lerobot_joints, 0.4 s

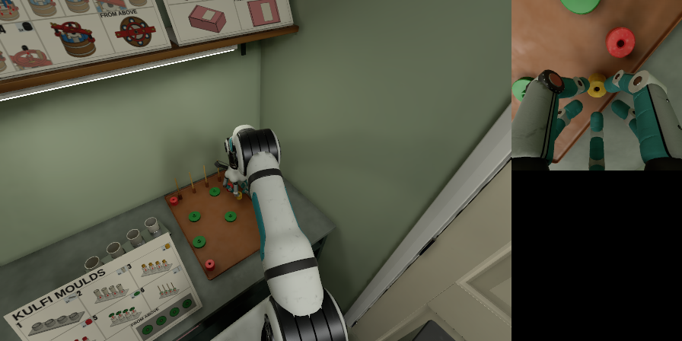R joints 21 64 67 0 50 92, 685 -236 65, 0 0 -100, -39 -92 0, 40, tips 0 -28 146, 27 -9 146, 17 22 146, -16 23 146, -26 -8 146. Torso joints 781. Base. Camera 11 138 912, 59 -42 -69, -57 -82 0
{"j1.pos": 20.8, "j2.pos": 63.7, "j3.pos": 66.5, "j4.pos": 0.2, "j5.pos": 49.9, "j6.pos": 92.0, "grip.pos": 25, "thumb_x.pos": 0.0, "thumb_y.pos": -27.7, "thumb_z.pos": 146.5, "index_x.pos": 27.0, "index_y.pos": -8.7, "index_z.pos": 145.9, "middle_x.pos": 16.7, "middle_y.pos": 22.5, "middle_z.pos": 146.1, "ring_x.pos": -16.3, "ring_y.pos": 22.6, "ring_z.pos": 146.4, "little_x.pos": -26.0, "little_y.pos": -8.3, "little_z.pos": 146.3, "t1.pos": 780.9, "forward.pos": 0.0, "left.pos": 0.0, "turn_left.pos": 0.0}

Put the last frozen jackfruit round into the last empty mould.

{"j1.pos": 20.8, "j2.pos": 67.0, "j3.pos": 64.7, "j4.pos": 0.2, "j5.pos": 48.5, "j6.pos": 91.9, "grip.pos": 25, "thumb_x.pos": 0.0, "thumb_y.pos": -27.8, "thumb_z.pos": 146.5, "index_x.pos": 26.3, "index_y.pos": -8.6, "index_z.pos": 145.8, "middle_x.pos": 16.7, "middle_y.pos": 22.3, "middle_z.pos": 146.1, "ring_x.pos": -16.3, "ring_y.pos": 22.8, "ring_z.pos": 146.3, "little_x.pos": -26.2, "little_y.pos": -8.2, "little_z.pos": 146.2, "t1.pos": 781.0, "forward.pos": -0.1, "left.pos": 0.1, "turn_left.pos": 0.0}
